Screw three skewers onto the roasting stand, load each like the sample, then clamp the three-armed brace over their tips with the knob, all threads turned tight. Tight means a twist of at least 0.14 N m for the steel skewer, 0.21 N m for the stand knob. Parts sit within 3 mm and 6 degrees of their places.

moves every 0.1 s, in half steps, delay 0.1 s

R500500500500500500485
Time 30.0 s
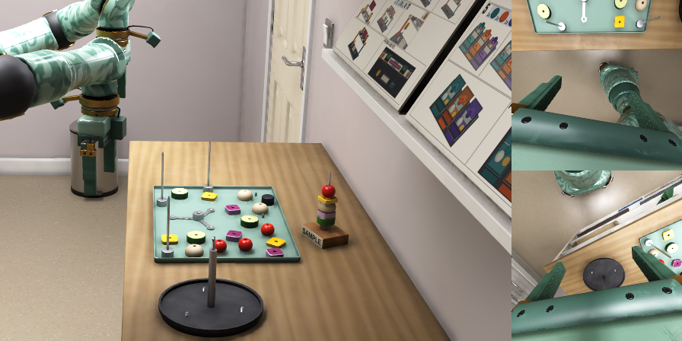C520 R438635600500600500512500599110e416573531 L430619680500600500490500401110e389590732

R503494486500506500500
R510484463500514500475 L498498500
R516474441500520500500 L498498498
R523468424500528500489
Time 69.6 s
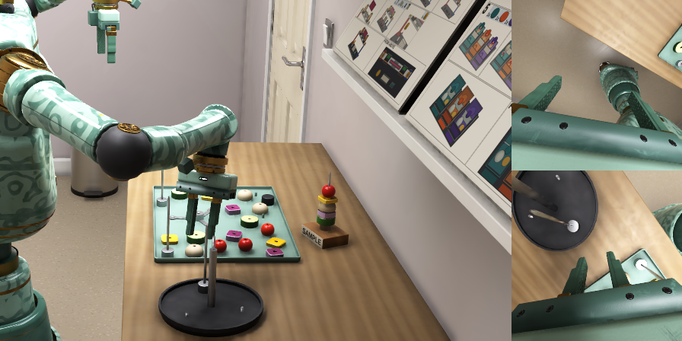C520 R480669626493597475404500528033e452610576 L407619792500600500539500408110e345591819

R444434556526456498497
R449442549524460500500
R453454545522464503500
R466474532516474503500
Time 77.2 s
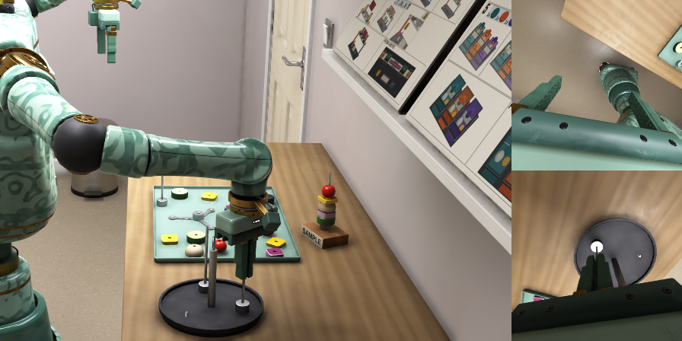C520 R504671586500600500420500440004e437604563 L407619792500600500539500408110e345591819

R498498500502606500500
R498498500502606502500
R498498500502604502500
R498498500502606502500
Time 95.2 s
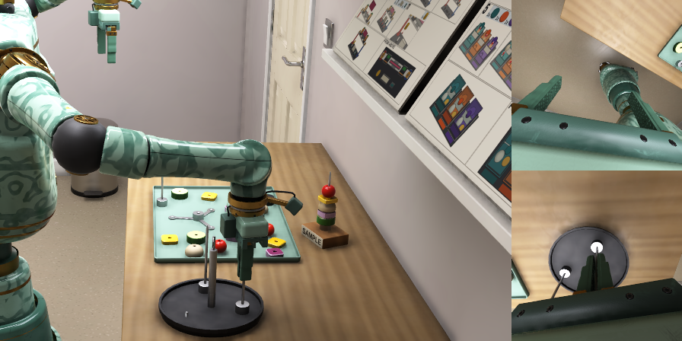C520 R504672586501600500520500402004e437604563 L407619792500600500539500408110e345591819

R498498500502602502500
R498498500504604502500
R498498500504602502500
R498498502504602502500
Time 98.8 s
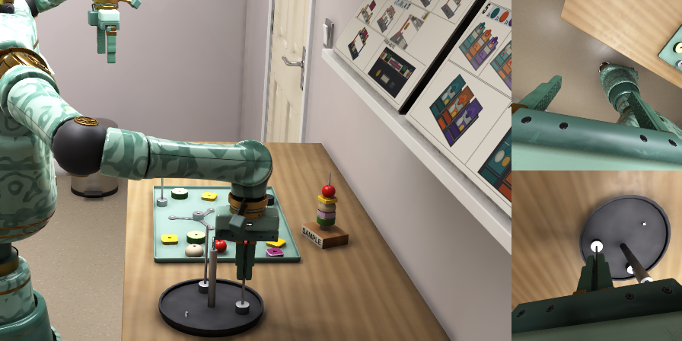C520 R504672586500600500400500505005e437605563 L407619792500600500539500408110e345591819

R498500498500590502500
R498500498500592502500
R498500498502592502500
R498500500502586502500
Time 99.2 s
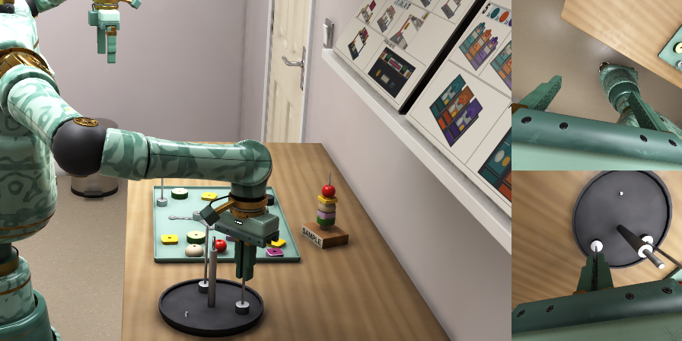C520 R505672586500600500427500568005e437605563 L407619792500600500539500408110e345591819

R498500500500552502500
hold
R498500500502502502500
hold
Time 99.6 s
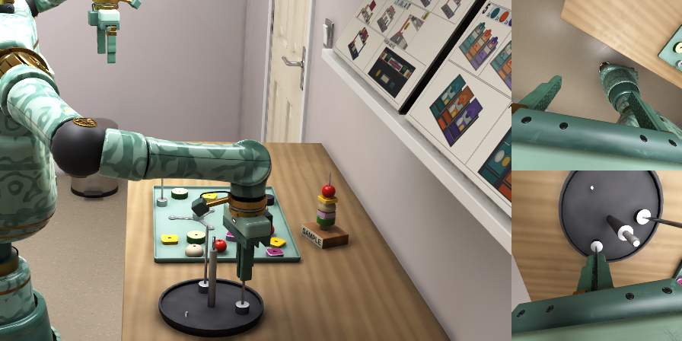C520 R504672586501600500460501592004e437605563 L407619792500600500539500408110e345591819

hold
R498500500502500502533
R498498500500500504500
R498498500499500510500
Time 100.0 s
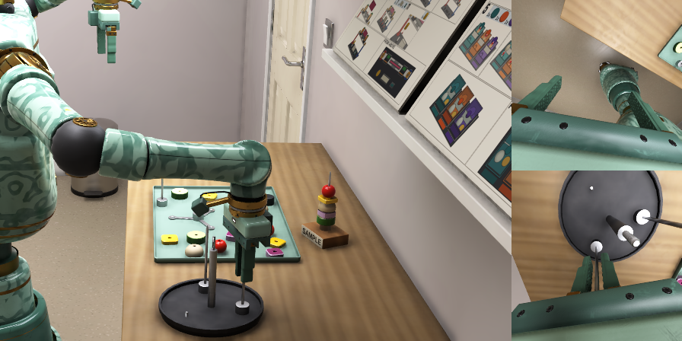C520 R504672586500600500460500592037e437605563 L407619792500600500539500408110e345591819

R498500500493500518500
R498500500490500527500
R498498500486500535500
R498498502483498539500
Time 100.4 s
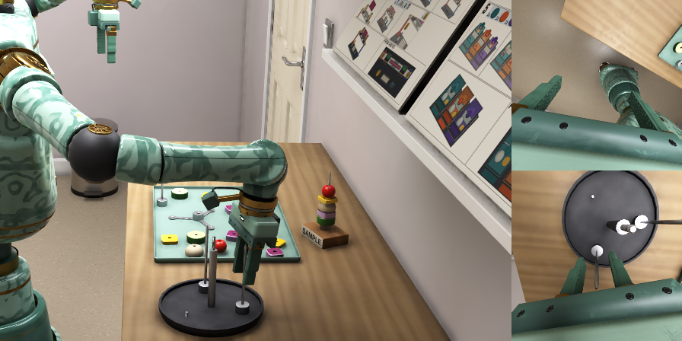C520 R504672586484599494460499592037e442609567 L407619792500600500539500408110e345591819

R498500502483498539500
R498514502486500531500e550498557
R498532502489500519500e535504544
R500554498e520516531
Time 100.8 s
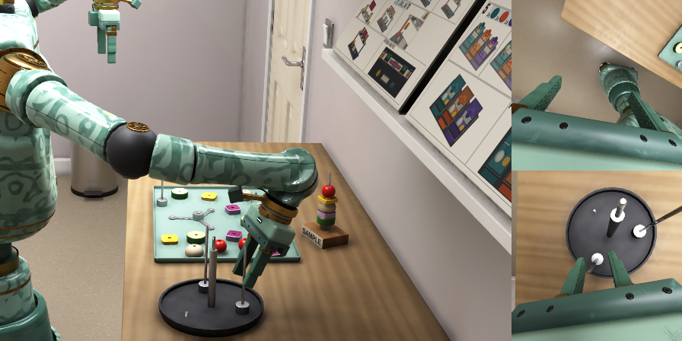C520 R504674586460590484461499592037e455611580 L407619792500600500539500408110e345591819

R498568498498500502500e510530523
R498558500
R500540500
R500520500
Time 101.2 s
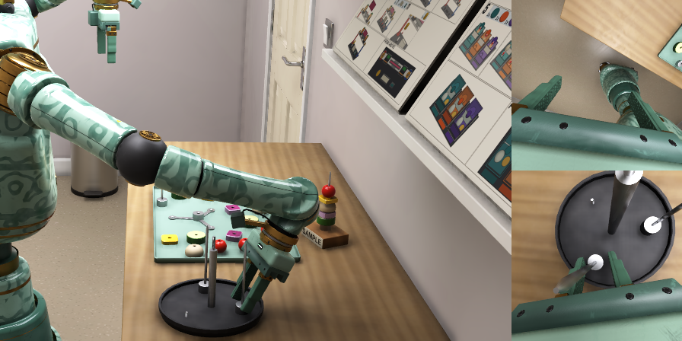C520 R504688586457589483461499592037e459617587 L407619792500600500539500408110e345590819

hold
hold
hold
R502502498
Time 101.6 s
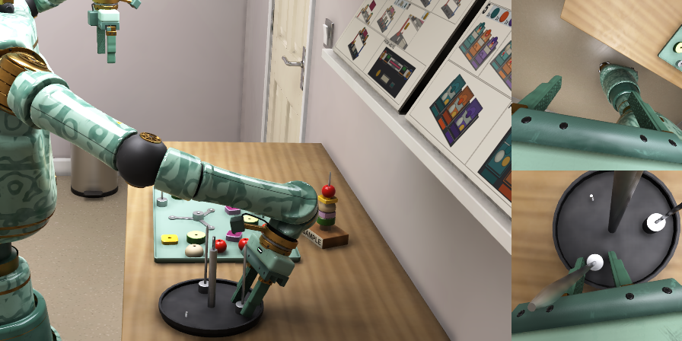C520 R504688586458589482461500592037e459618587 L407619792500600500539500408110e345590819

R502502496500498500462
hold
R500502500502502500500
R500502500502516500500
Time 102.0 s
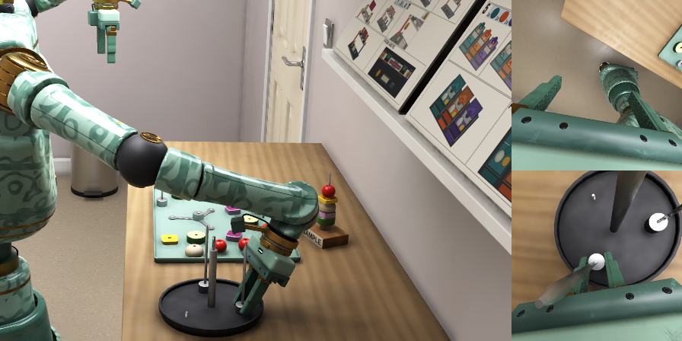C520 R504688585458589482460500592025e459617587 L407619792500600500539500408110e345590819

R500504500500530500500
R500504500500538500500
R500504502502538500500
R498504502502538500500
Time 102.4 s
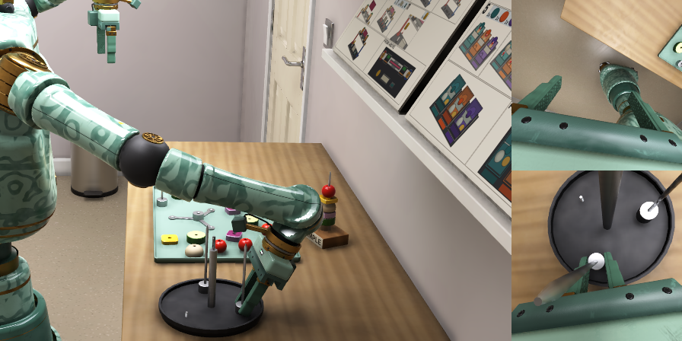C520 R504688586455589491481500598025e459618589 L406619792500600500539500408110e345590819

R498504500500536502500
R498504500500524502500
hold
hold
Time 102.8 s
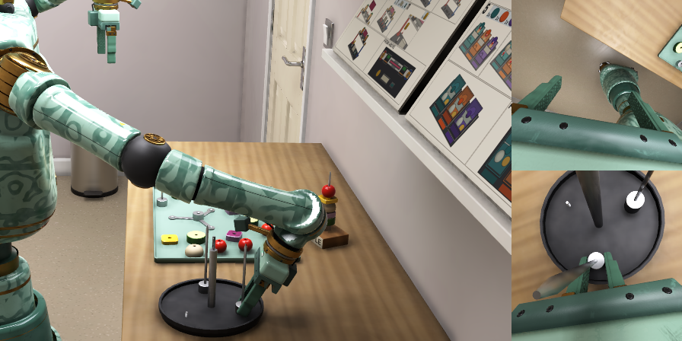C520 R504688586455589500501500600025e460619590 L407619792500600500539500408110e345591819

R500500500500500500500
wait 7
R500500500500500500514
R500500500500500500513
hold
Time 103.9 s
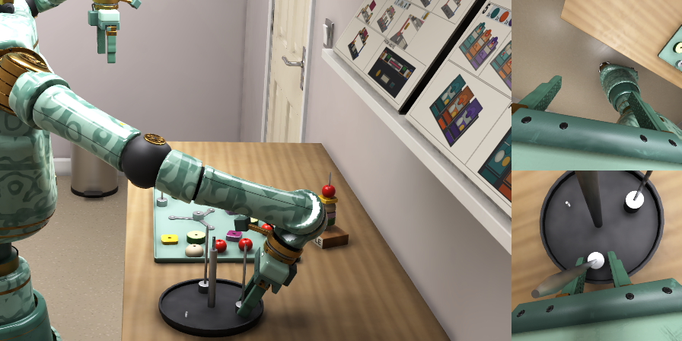C520 R504688586455589500501500600039e460619590 L407619792500600500539500408110e345590819

hold
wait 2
R498480500502502500500
R496458500
R496434500
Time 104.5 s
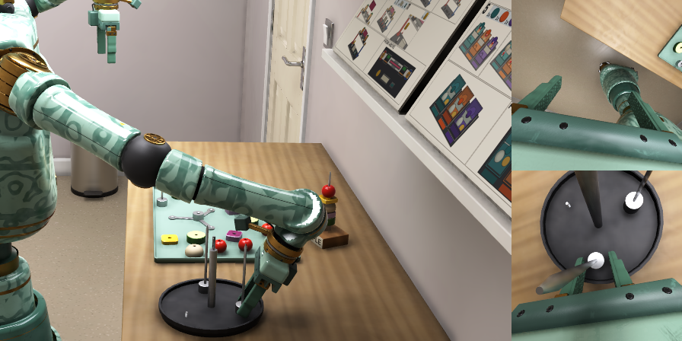C520 R504687586455589501502500600038e460618589 L407619792499600500539500408110e345591819

R498416498
R500408498
R500408500e497444484
R498410500e497440488
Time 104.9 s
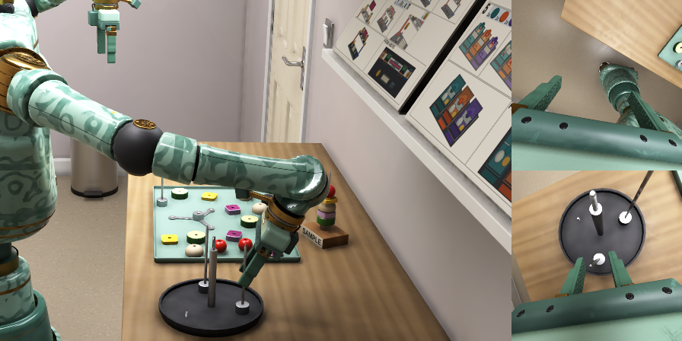C520 R504667586455589501502500600038e457606582 L407619792500600500539500408110e345591819

R498416498e495446492
R498436500e498456498
R498458500e500470500
R500478500
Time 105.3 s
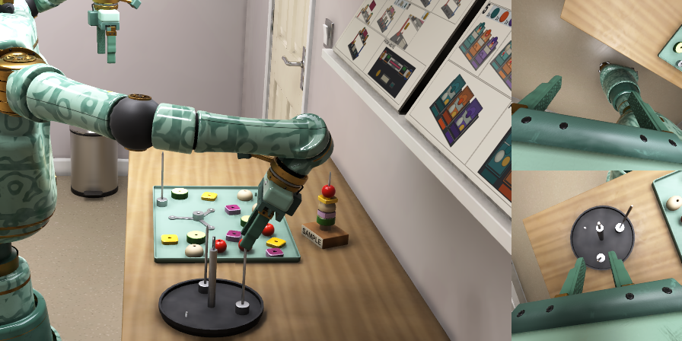C520 R504653586455589501502500600038e457598581 L407619792500600500539500408110e345591819

hold
hold
hold
B501501495
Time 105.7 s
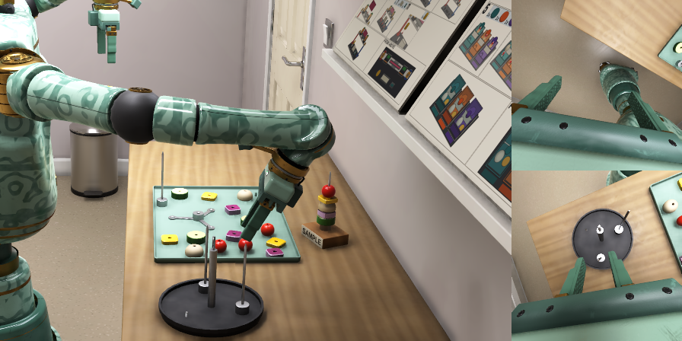C520 R504650586454589501502500600038e457596581 L407619792500600500539500408110e346591819

B505502482
B510503465
B514505451
B517506444
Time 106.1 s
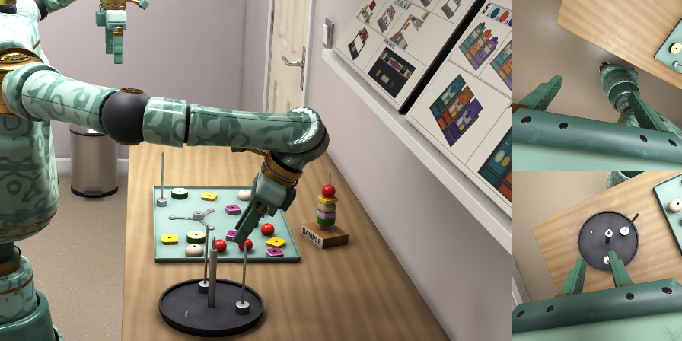C520 R500650579455589504508500600038e453596577 L415619791500600500533500406110e355591821

B517506443
B515505448
B511504461
B506502479
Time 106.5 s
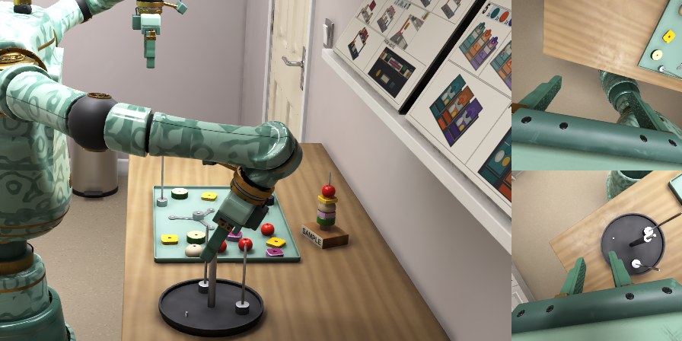C520 R486650560456589512526500597038e438596566 L441619784499600500516500401110e389591824

hold
hold
hold
hold
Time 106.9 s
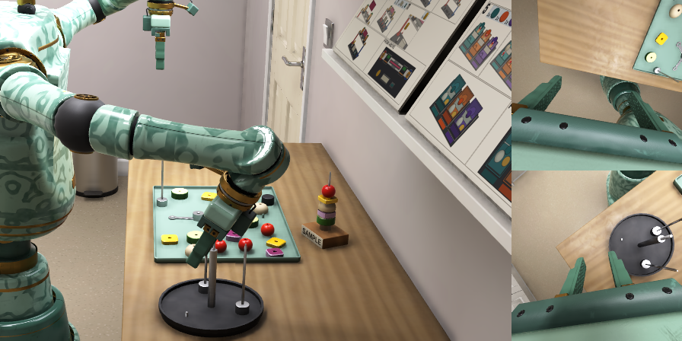C520 R484650558456589513528500596038e437596566 L443619783500600500513500401110e391591824

hold
hold
R498498504500498500500
R493498522498492498500
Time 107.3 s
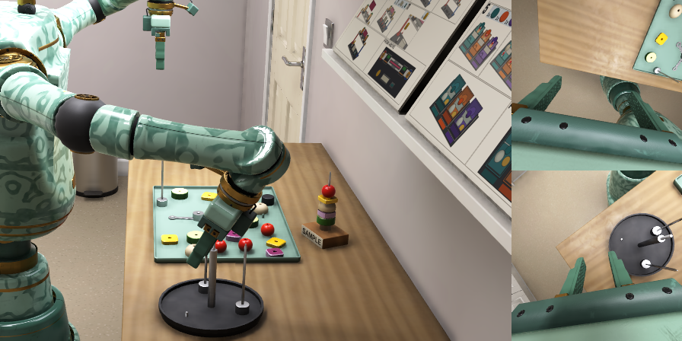C520 R484650558456589513528500596038e438596566 L443619783500600500513500401110e391591824

R489496545498482496500
R483496569500472494500e473494482
R480498588499466492500
R478500596499464492500
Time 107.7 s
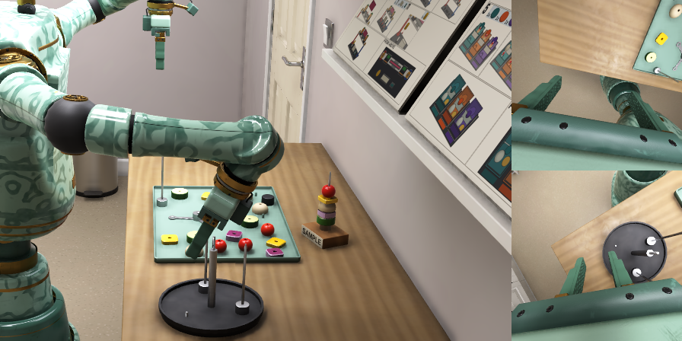C520 R482650568457590506515500599038e433595563 L443619783500600500513500401110e391591824

R479500600499464492497
R481500602501462492500
R481500602503462492500
R479500602503462492500
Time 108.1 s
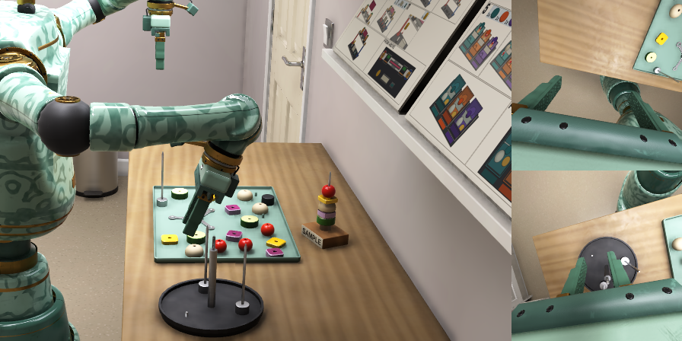C520 R478650589464593494486501599035e432596562 L443619783499600500513500401110e391591824

R479500604503462492500
R481500604505462492500
R481500605505462492500
R479500604506462494500e549500543
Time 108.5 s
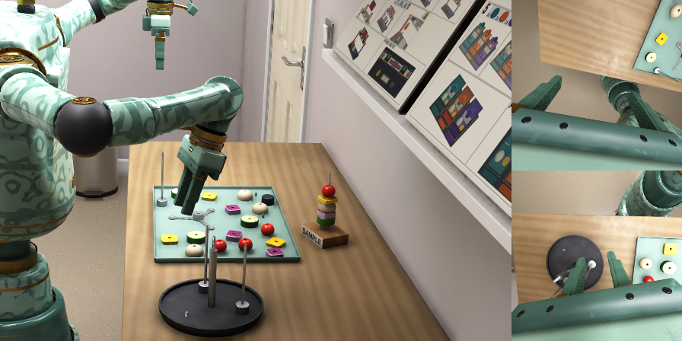C520 R473650615474596486455501589035e441598569 L443619783500600500513500401110e391591824

R481500604508460493500
R481498605508460493500
R479500606508462493497
R479500608508462493500
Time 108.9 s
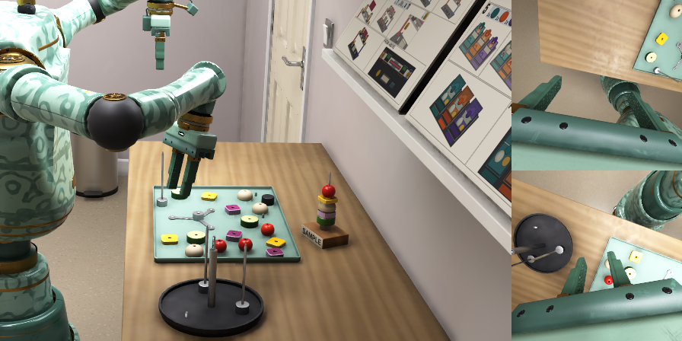C520 R469650635483597484433501575035e450598577 L443619783500600500513500401110e391591824

R481500607508462495500
R481500607510462495500
R479500606510462495500
R479500606510462495500
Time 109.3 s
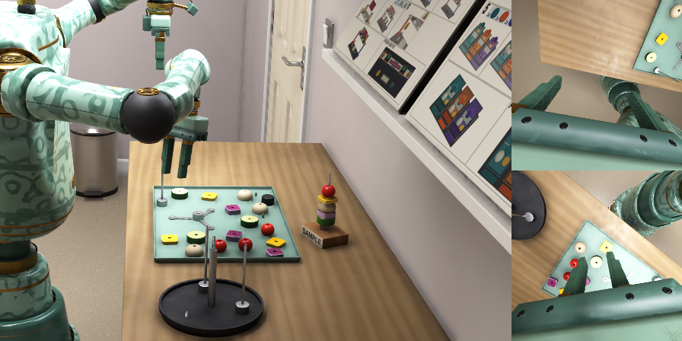C520 R464650661492599485413500549032e463599599 L443619783500600500513500401110e391591824

R479500608510462497500
R477498610510460497500
R477498610512460497500
R479500608512462499500
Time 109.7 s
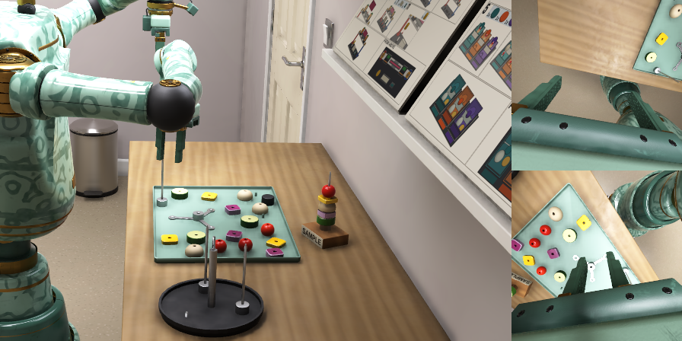C520 R460650681498599489403500525032e468599615 L443619783500600500513500401110e391591824

R479500606510462499497
R479502600510464499500
R480506590510468499500
R486514565508478501500
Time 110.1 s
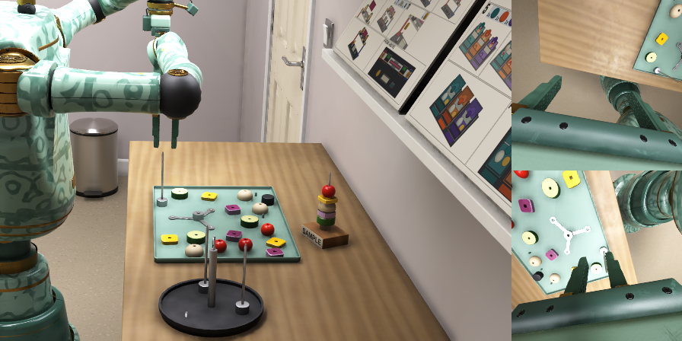C520 R456650704500600496400500497029e468599635 L443619783500600500513500401110e391591824

R493518539506486500500
R497512516
R498504504
hold
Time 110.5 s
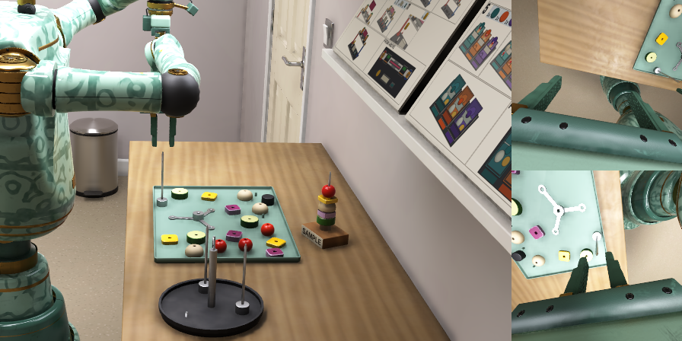C520 R454653713500600500401500485029e467602643 L443619783500600500513500401110e391591824

hold
R500522500
R500548500500500502500
R500568500
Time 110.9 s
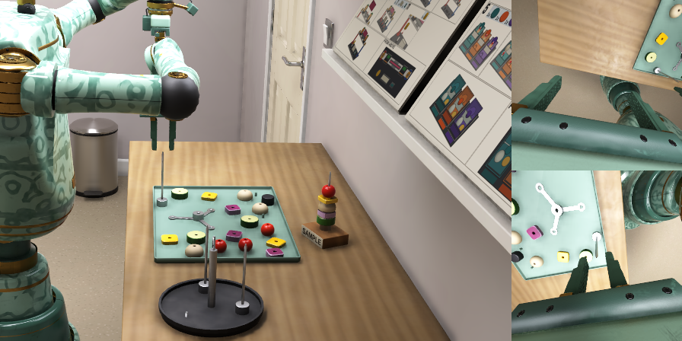C520 R454657714500600500401500485029e467603643 L443619783500600500513500401110e391591824

R500576498
R500564498
R500544498
R498524500
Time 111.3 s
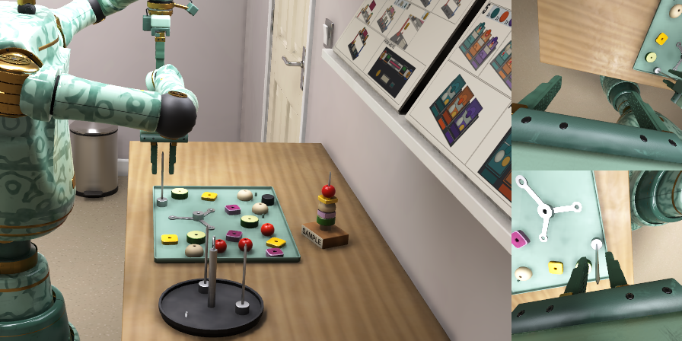C520 R454672713499600500401499485029e466613643 L443619783500600500513500401110e391591824

hold
hold
R500498500500500500471
hold
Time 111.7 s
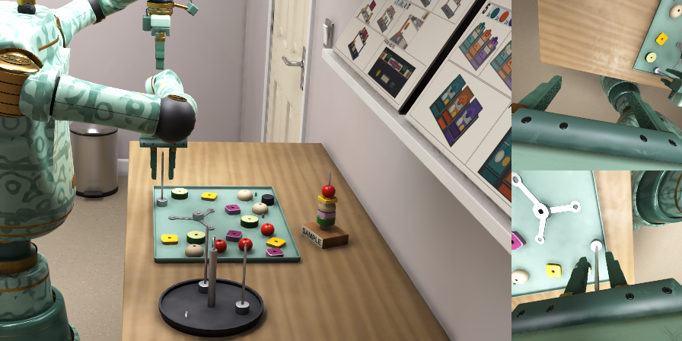C520 R454674714499600500401499485028e466615643 L443619783500600500513500401110e391591824

hold
hold
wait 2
R503480484500496498500
R506466464500492498500
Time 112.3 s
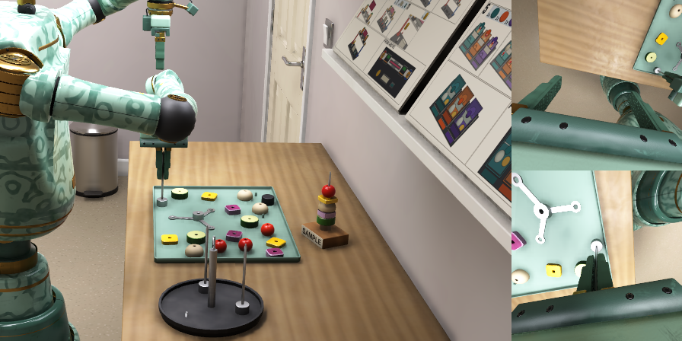C520 R454673713499600500401499484004e466615643 L443619783500600500513500401110e391591824

R512470433500486500500
R518482407500480500500
R521490394500478500500
R519494393498476500500
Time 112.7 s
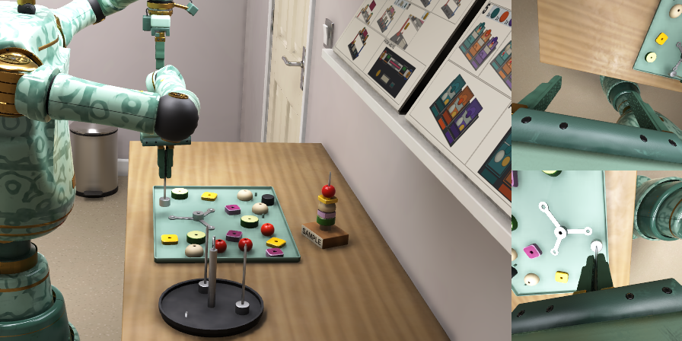C520 R457668697501600501404501472004e468610628 L443619783500600500513500401110e391591824

R519494393498476500500
R519494395498476500500
R521494392498476500500
R521494392498476500500
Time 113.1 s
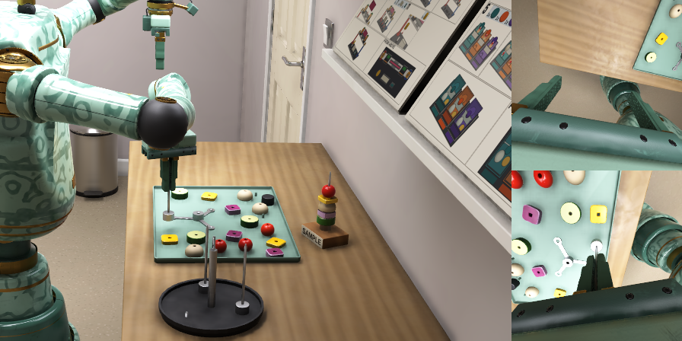C520 R461667674500600501411501455004e465606604 L443619783500600500513500401110e391591824

R519494393500476500500
R519494391498478500500
R521494392498476500500
R521494392498476500500
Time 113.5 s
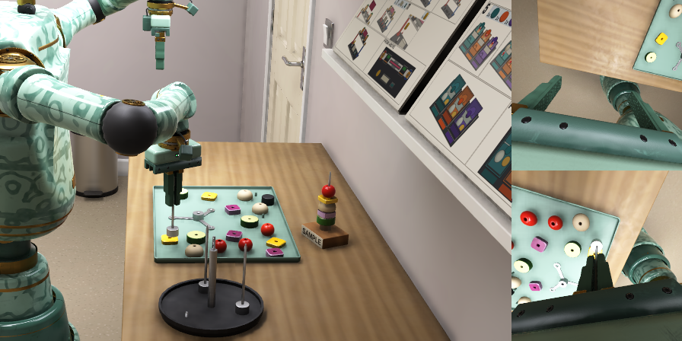C520 R466665650500600501420501440004e453601582 L443619783500600500513500401110e391591824

R521494392498476498500
R519494393500476500500
R519494393500476500500
R521494392498478500500
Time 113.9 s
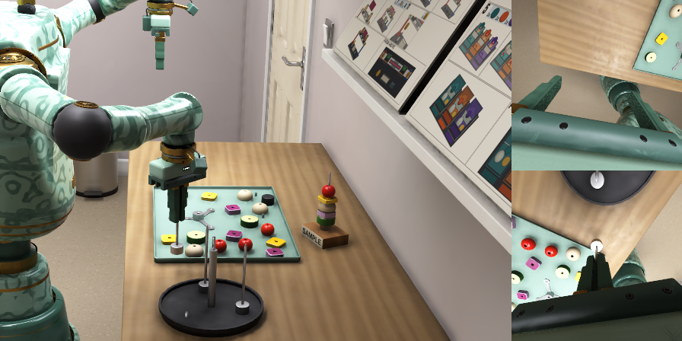C520 R471664624500600501434501425004e433598562 L443619783500600500513500401110e391591824

R521492392498478500500
R519492393498476500500
R519494393498476498500
R521494392498476498500
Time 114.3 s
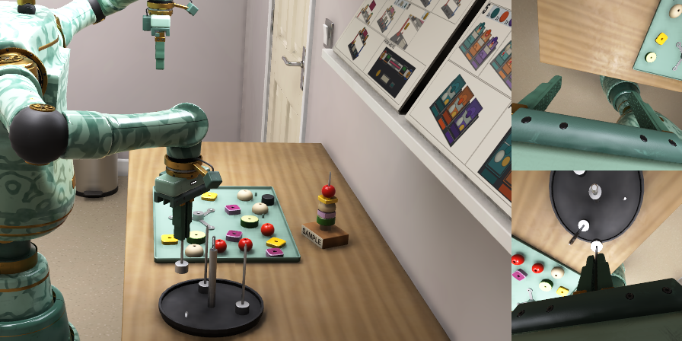C520 R474663603500600501447501415004e422598556 L443619783500600500513500401110e391591824

R519496398498478500500
R516502411498480500500
R512512435500486500500
R508518463500494500500
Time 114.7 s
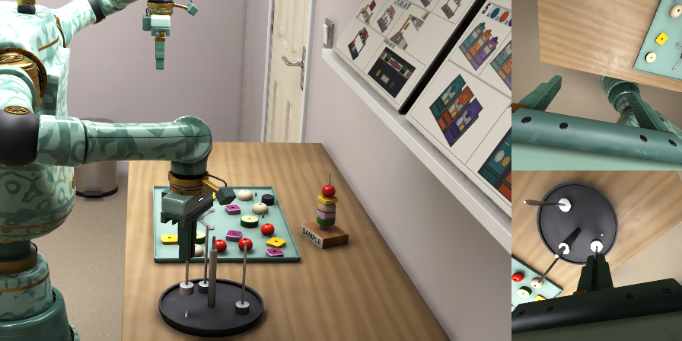C520 R478663583500600501461501408004e413599553 L443619783500600500513500401110e391591824

R503512484498498498500
R500504496
hold
hold
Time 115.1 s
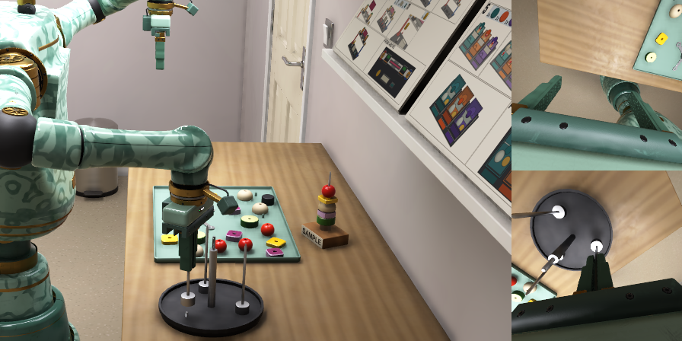C520 R479665579501600500463500407004e412599553 L443619783500600500513500401110e391591824

R500502500
R500506500
R498510502
R498510502500500502500
R498508500
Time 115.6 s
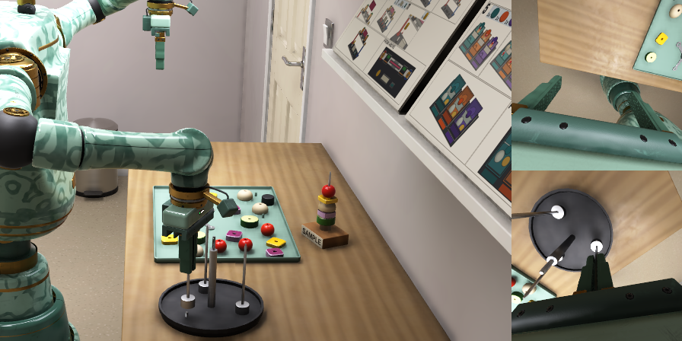C520 R479667579501600500463500407004e413599553 L443619783500600500513500401110e391591824

R498508500
R498510500
R500510500
R500510500
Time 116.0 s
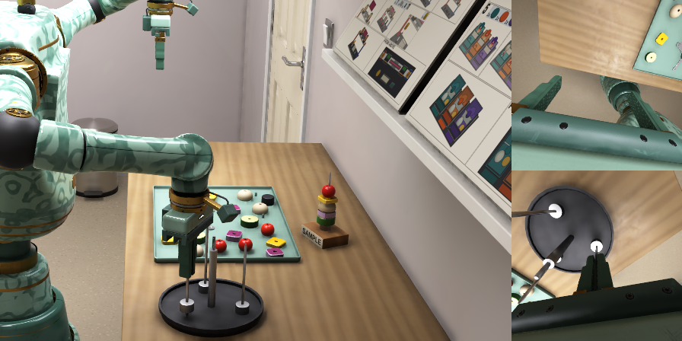C520 R479669580500600500463500407004e413600553 L443619783500600500513500401110e391591824

R500510500
R500508500
hold
R500498500
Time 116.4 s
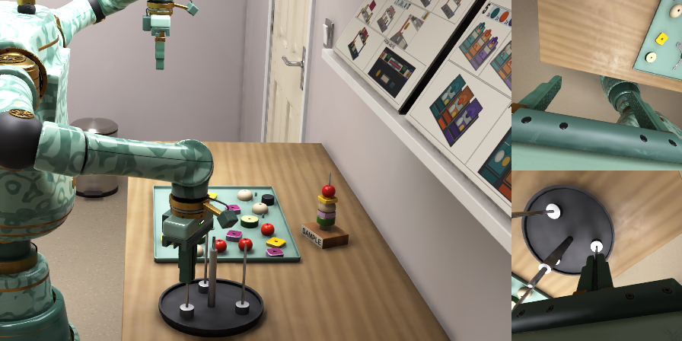C520 R479672580500600500463500407004e414600553 L443619783500600500513500401110e391591824

hold
hold
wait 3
R500498500500544500500
R500498500500588500500
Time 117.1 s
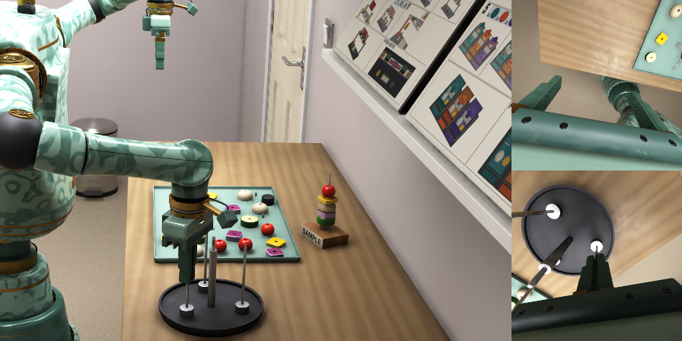C520 R479672580500600500459500409004e414600553 L443619783500600500513500401110e391591824

R500498498502600500500
R500498498502600500500
R498498498500602500500
R498498498500604500500
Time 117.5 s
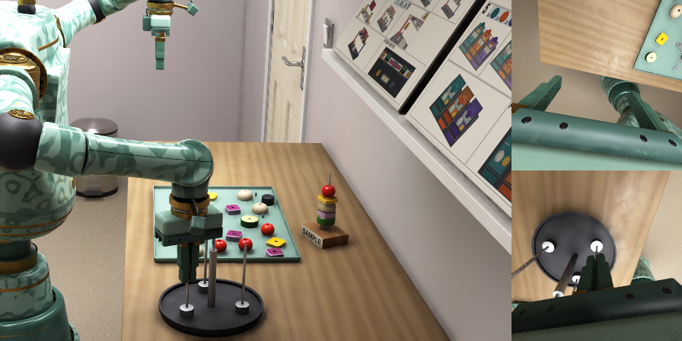C520 R479672580500600500407500464004e414600553 L443619783500600500514500401110e391591824

R498498498502604500500
R498498498502602500500
R498498498502604500500
R496498498502604500500
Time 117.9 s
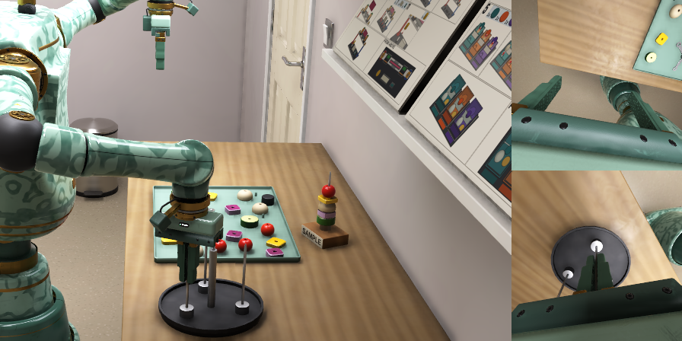C520 R479672580500600500413500550004e414601553 L443619783500600500514500401110e391591824

R496498498502602500500
R496498498502594500500
R496498498500560500500
hold
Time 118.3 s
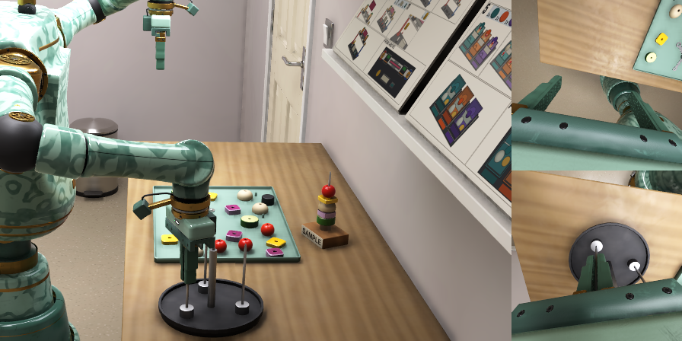C520 R479672580500600500458500591004e414601553 L444619783500600500513500401110e391591824

hold
hold
R498498500500500500500
hold
hold
hold
R498498500500500500500
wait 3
R496500500500456500514
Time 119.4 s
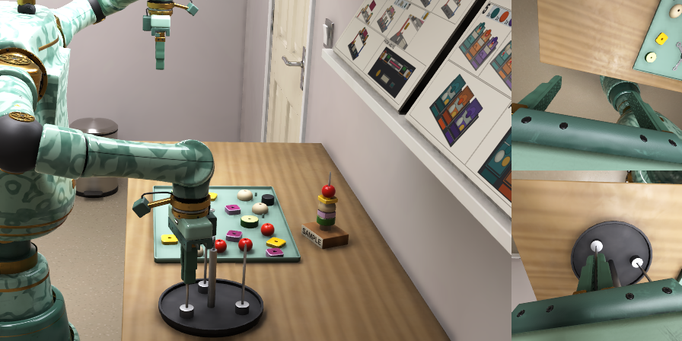C520 R479672580500600500463500593004e414601553 L443619783500600500513500401110e391591824

R496500500500412500508
R496498500500398500500
R498498498500398500500
R500500498500396500500
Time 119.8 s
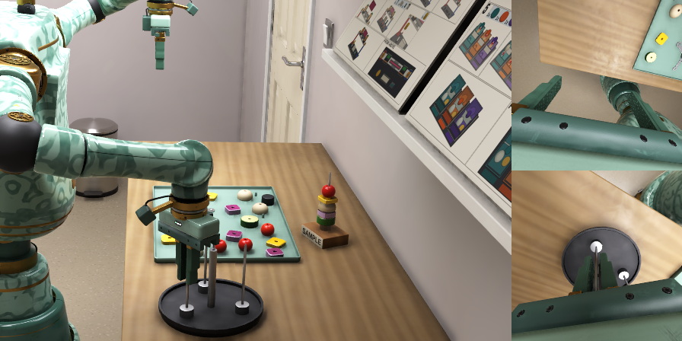C520 R479672580500600500421500562012e414601553 L443619783500600500513500401110e391591824

R500500500500398500500
R498500500500398500500
R500500500500398498500
R500498500500398498500
